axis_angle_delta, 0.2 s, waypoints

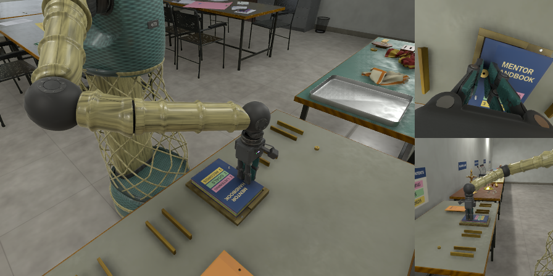R 763 -215 58, 0 0 -100, -20 -98 0, 14. Base. Camera 963 -765 653, -43 66 -61, 84 55 0

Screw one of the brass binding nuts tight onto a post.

position: 0.0 0.0 -0.1; rotation: 0.01 0.01 -1.00 49.3; gripper: 0.0
base: 0.0 0.0 0.0
